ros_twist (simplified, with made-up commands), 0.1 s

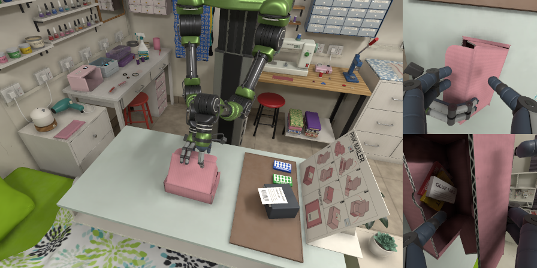R 679 72 423, 86 14 -49, 48 8 87, 76, tips 0 -47 145, 12 46 146, -12 46 146. L 677 154 497, -15 -3 -99, 96 22 -16, 60, tips 0 39 146, 12 -37 146, -12 -38 146. Base. Camera 1283 421 1156, -70 -33 -63, -43 90 2

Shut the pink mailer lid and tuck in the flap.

right_twist: {linear: {x: 0.000, y: 0.000, z: 0.000}, angular: {x: 0.00, y: 0.00, z: 0.00}}
right_gripper: {position: 0.075}
right_thumb: {thumb_x: 0.000, thumb_y: 0.000, thumb_z: 0.000}
right_index: {index_x: 0.000, index_y: -0.004, index_z: 0.011}
right_middle: {middle_x: 0.000, middle_y: 0.000, middle_z: 0.000}
left_twist: {linear: {x: -0.001, y: 0.002, z: -0.005}, angular: {x: 0.00, y: 0.00, z: 0.00}}
left_gripper: {position: 0.060}
left_thumb: {thumb_x: 0.000, thumb_y: 0.000, thumb_z: 0.000}
left_index: {index_x: 0.000, index_y: 0.000, index_z: 0.000}
left_middle: {middle_x: 0.000, middle_y: 0.000, middle_z: 0.000}
cmd_vel: {linear: {x: 0.000, y: 0.000}, angular: {z: 0.00}}
